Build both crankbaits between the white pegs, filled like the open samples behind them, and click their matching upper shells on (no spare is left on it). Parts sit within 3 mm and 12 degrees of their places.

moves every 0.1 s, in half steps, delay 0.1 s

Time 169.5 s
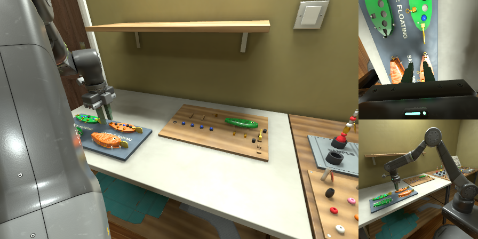C532 R434594397501600499544500590024e449490317

R632498511500504500500
R632498511503504499500
R633500509503504499500
R633498509500504500500
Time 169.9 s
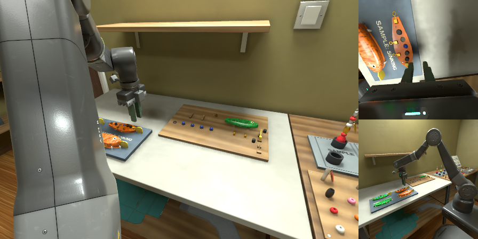C532 R463594400501600500546500589024e462489319

R632500511500504500500
R626504510500504500500
R612508508
R586512506501502498500
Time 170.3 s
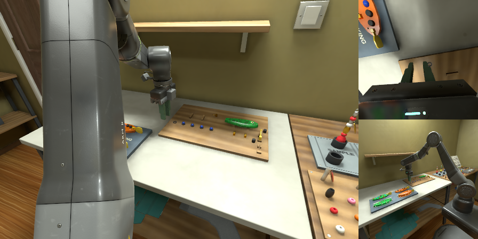C532 R491595402500600500549500587024e474492324

R556516504
R528514501
R510508499
R501504498
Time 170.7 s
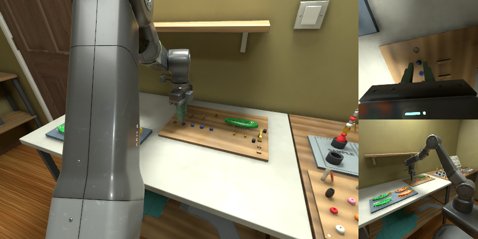C532 R502598403500600500549500587024e478494326

hold
hold
hold
R501506498
R503516499
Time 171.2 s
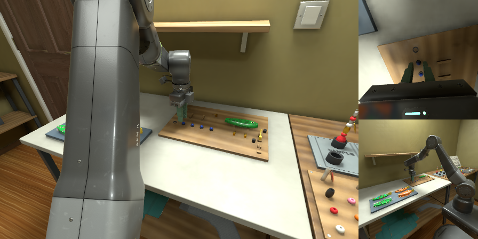C532 R502599403501600500549500587024e478494326

R503518499
R501516498
R500510496
R499506497
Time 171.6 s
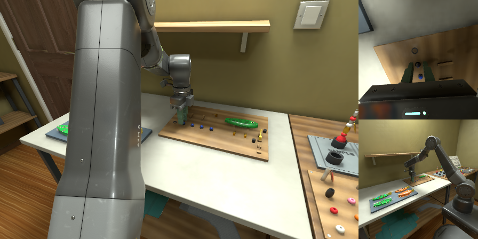C532 R502603403501600500549500587024e478496328

hold
R501500498
R501500498500500500485
hold
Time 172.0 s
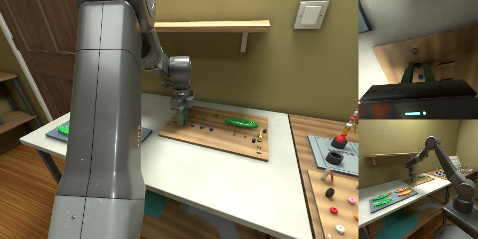C532 R502604403501600500549500587024e478496328

hold
hold
hold
hold
R499486497
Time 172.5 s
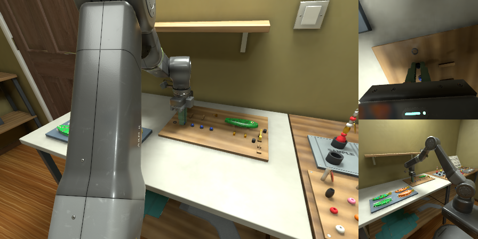C532 R502604403501600500549500587010e478496328

R497474498
R477468495
R450468493
R417472489500502500500
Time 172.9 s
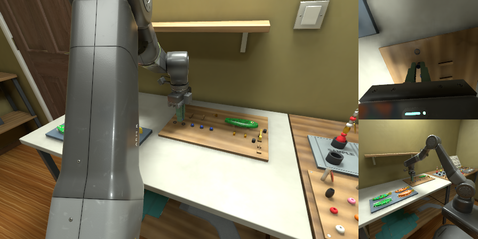C532 R497598403501600500549500587010e475493325

R394480486
R379488486500504500500
R375492486
R373494485501504503500
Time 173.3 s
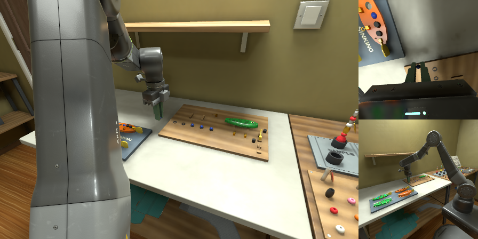C532 R471595400501600500552499586010e464490320

R371494484501504503500
R371492484500504500500
R373492485500504500500
R373494485501504503500
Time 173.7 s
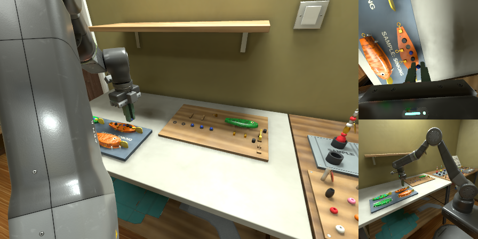C532 R443594397501600500554499584010e452489317

R374494483499504502500
R373494485500504500500
R375494486502504501500
R382498486501504503500
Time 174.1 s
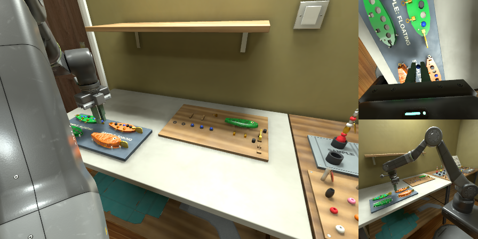C532 R414593394501600500557499582010e439492315

R395504487
R422510489
R449514492
R475512494
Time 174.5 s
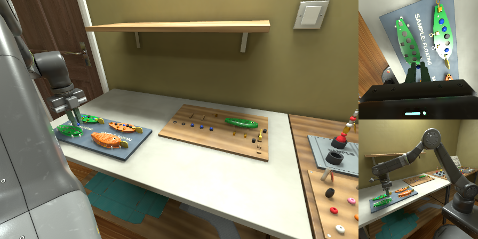C532 R396595392500600500558500582010e431496315

R492508497
hold
hold
hold
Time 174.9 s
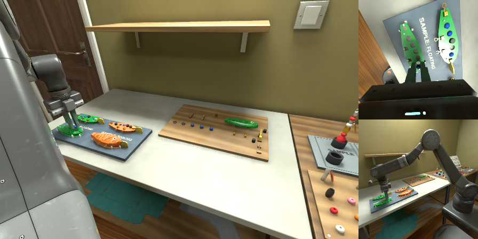C532 R395596392500600500558500582010e430497316

R501506498
R501512498
R501512498
R501508498
R501506498
